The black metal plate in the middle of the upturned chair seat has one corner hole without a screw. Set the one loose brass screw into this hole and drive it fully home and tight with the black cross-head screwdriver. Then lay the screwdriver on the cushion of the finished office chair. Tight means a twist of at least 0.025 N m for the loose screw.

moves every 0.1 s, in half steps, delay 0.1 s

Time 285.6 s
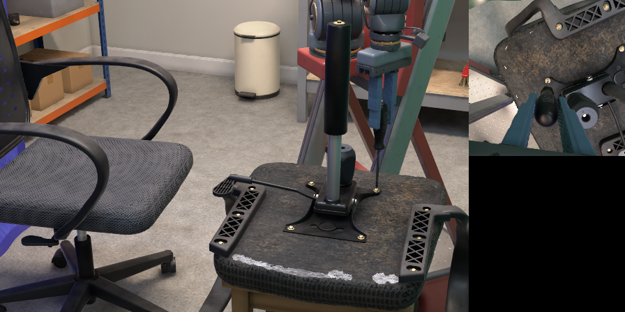C524 R578663653500600500438500421033e572533740

R498498502500384502500
R498500502500384502500
R498500502502384502500
R498500500502386502500
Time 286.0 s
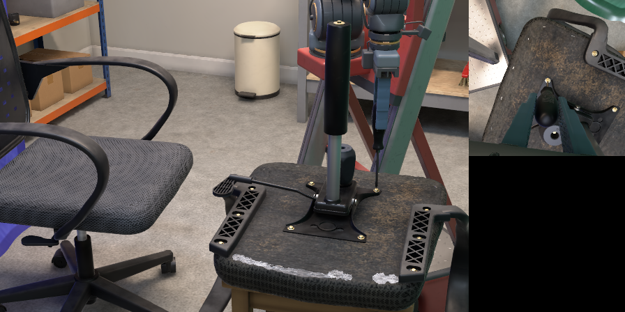C524 R578663653500600500517500402033e572533740

R496500499500384502500
R496498497500384500500
R498498498500384502500
R500500498500384502500
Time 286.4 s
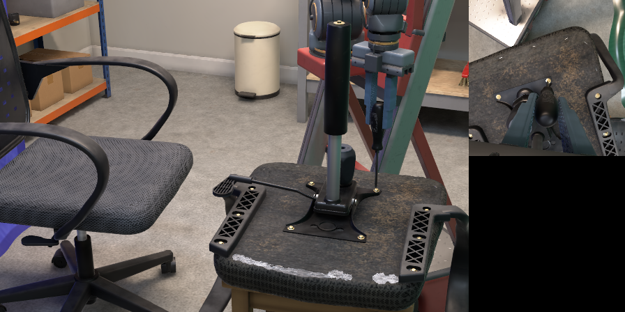C524 R577663653500600500579500438033e572533740

R500500498500384502500
R498500498500384502500
R500498498500386502500
R500498498500384502500
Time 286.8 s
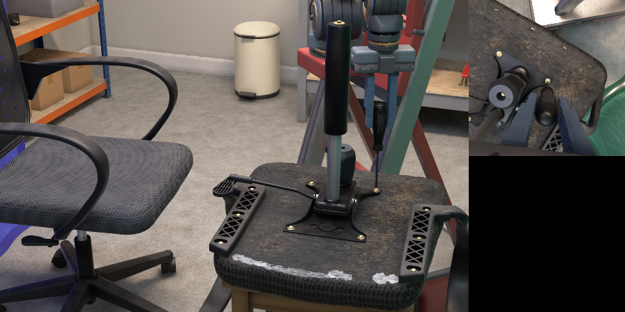C524 R577663652500600500596500528033e572533740

R501500496500384502500
R502500498500384502500
R502500498500384502500
R502498500500384502500
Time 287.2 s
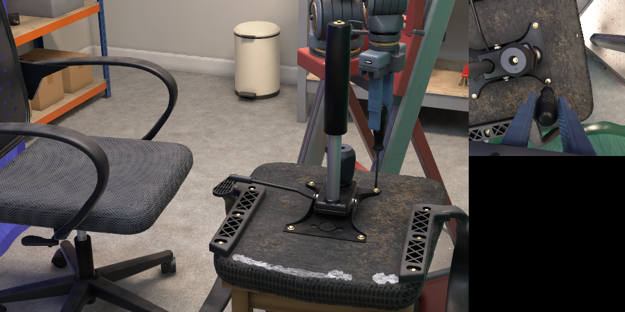C524 R577663652500600500544500590033e572533739

R502500500500384502500
R504500501500384502500
R504500501500384502500
R502498500500384502500
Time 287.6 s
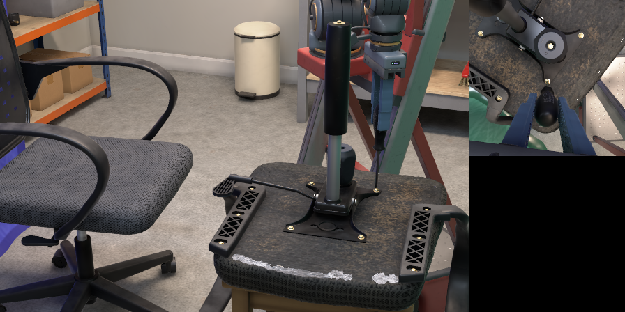C524 R578663652500600500462500593033e572533739

R502498502500384500500
R502500502500386500500
R502500502500394502500
R500506500500432502500
